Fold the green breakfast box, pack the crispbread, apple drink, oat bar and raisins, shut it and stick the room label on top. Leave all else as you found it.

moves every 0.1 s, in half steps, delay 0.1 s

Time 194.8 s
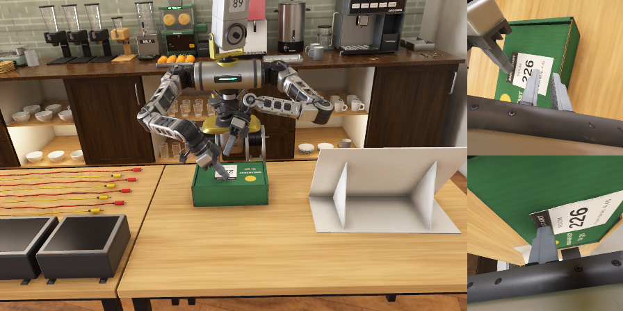C528 R486656508558581499502500600000e412622566 L484648536457574449501557582018e577623572

L536482497508500500540
L566482493512502500540
L592476492518502500524
L606472492522500500500
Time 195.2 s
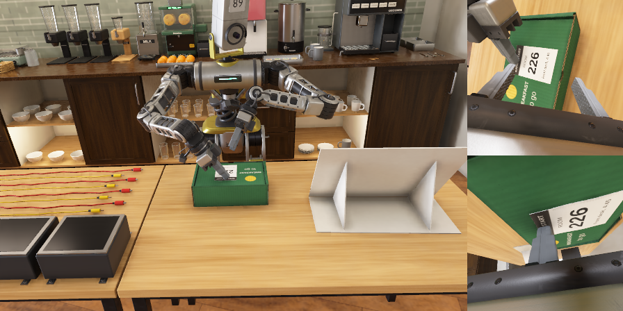C528 R486656508558581499502500600000e412621566 L492642537457577453501553585098e584619575

L608472492522500500500
L606472492522500500500
L606472490522500498500
L606472490522500498500
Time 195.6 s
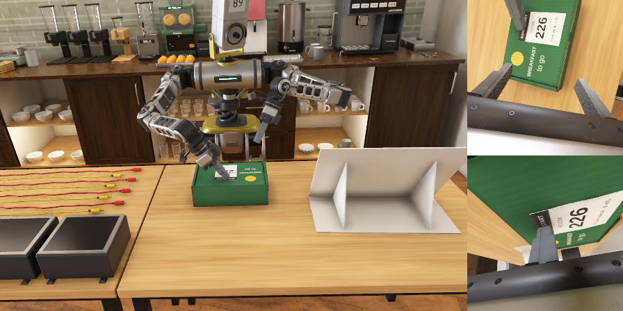C528 R486656508558581499502500600000e412621566 L515636535456583465501539592100e599612587

L604474492520500498500
L594476494518500498500
L574480494516500498500
L542490495
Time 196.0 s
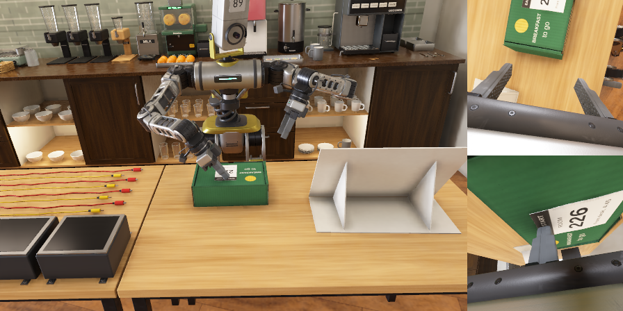C528 R486656508558581499502500600000e412621566 L539629534457588479501523597100e606607596

L514498498
hold
hold
hold
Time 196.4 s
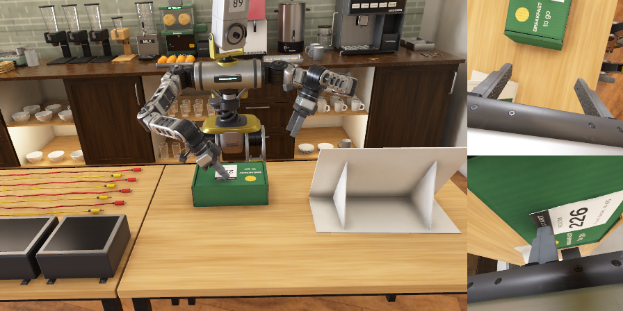C528 R486656508558581499502500600000e412621566 L542628534457589482501521598100e607607597

hold
L500502498
L500502496
hold
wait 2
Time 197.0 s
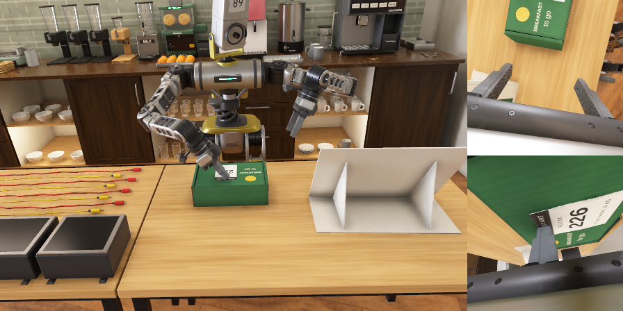C528 R486656508558581499502500600000e412621566 L542629533458589481501521598100e607607596

R500502500
R500492504500500506500
R500486520502498522500
R499486540501500540500
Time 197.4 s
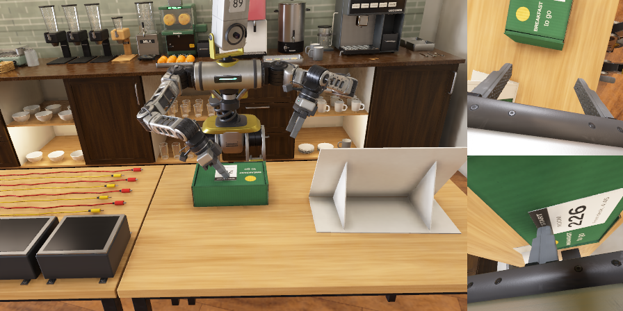C528 R486655508555584499501500600000e412621566 L542629533458589482501521598100e607607596

R501498552501500554500
R499512552501500558500
R497520532501500540500
R498524512
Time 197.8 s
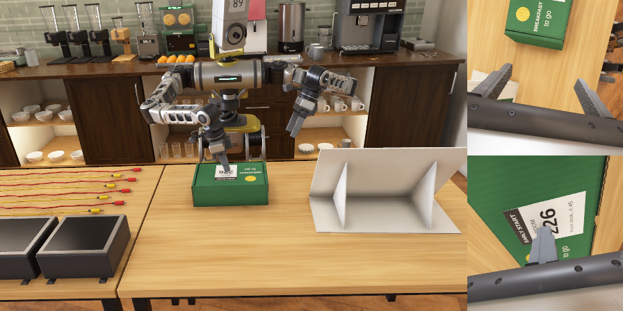C528 R486657519518598500501500600000e418612562 L543629533458589481501521598100e607607596

R498518500
R498508500500500500500
R498498500
R498488500502500500540
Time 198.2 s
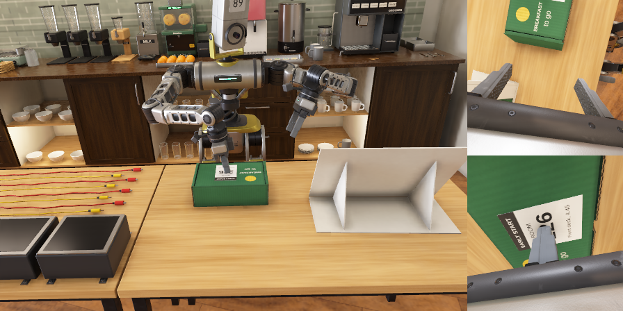C528 R485658519517599500501500600000e419612562 L542629533458589482501521598100e607607596

R500486500500500498540
R502494500500500498540
R500512498500500500526
R500522500
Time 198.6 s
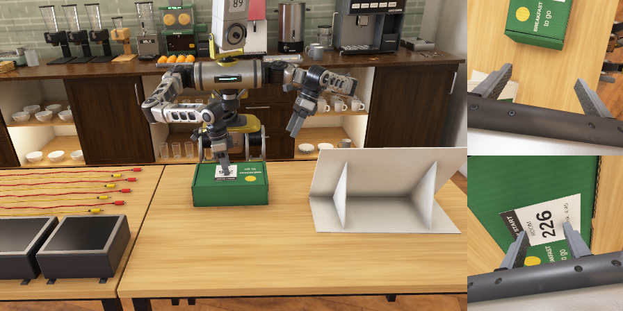C528 R485656519518598500502500600067e418612562 L542629533458589482501521598100e607607596

R500518500
R500510502
R498492502
R492472504502500498533
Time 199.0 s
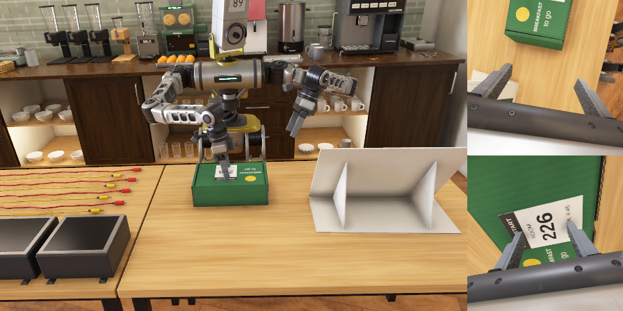C528 R485657519517599499501501600067e418612562 L542629533458589482501521598100e607607596

R468448509498500494500
R442436519494500492500
R415440526490498488500
R401450530488498486500
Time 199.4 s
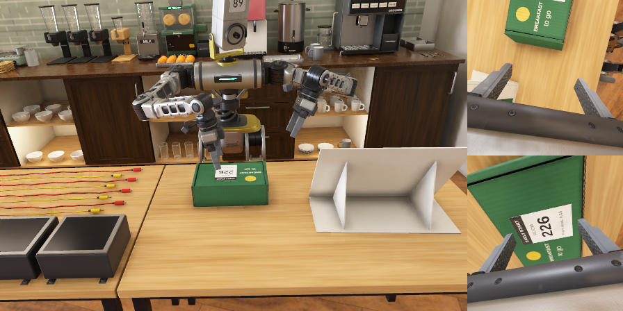C528 R476646522522598496501504600100e410609564 L542629533457589482501521598100e607607596

R393456534488498484500
R393456534488498484500
R395456534488498484500
R397456532488498486500
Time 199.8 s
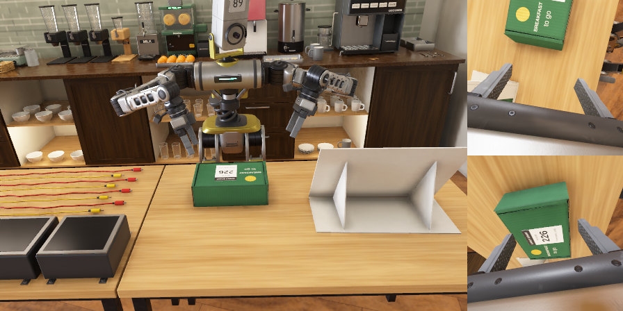C528 R451635530535593486501515599100e380609582 L542629533457589482501521598100e607607596

R407460528490498488500
R423468524492498490500
R458482513496498494500
R486494504
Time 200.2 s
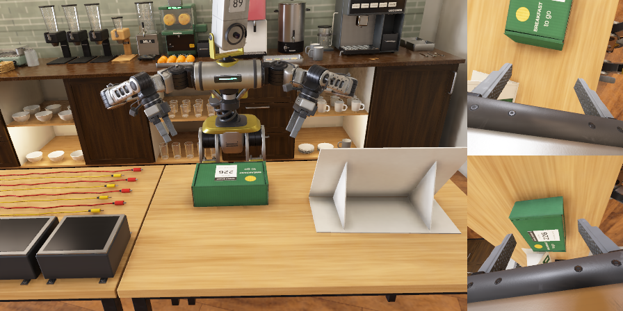C528 R435629535542589481502521598100e368607596 L542629533458589481501521598100e607607596

R500500500500500500500
hold
hold
hold
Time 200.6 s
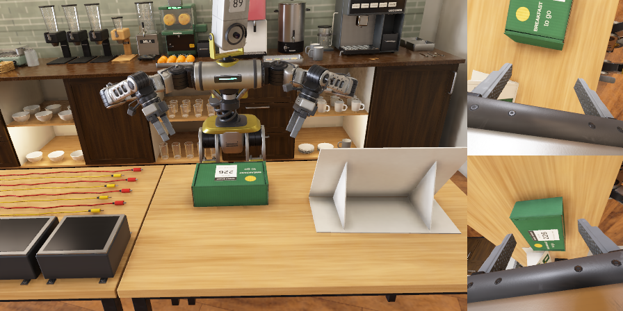C528 R435628535542589480502521598100e368607596 L542629533458589482501521598100e607607596

hold
hold
hold
hold
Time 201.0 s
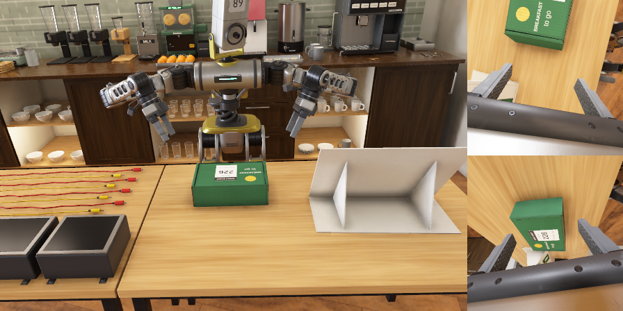C528 R435629535542589481502521598100e368607596 L542629533458589482501521598100e607607596

hold
hold
hold
hold
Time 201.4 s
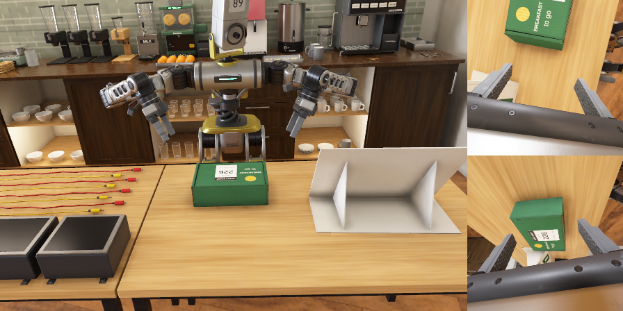C528 R435629535542589481502521598100e368607596 L542629533458589482501521598100e607607596

done
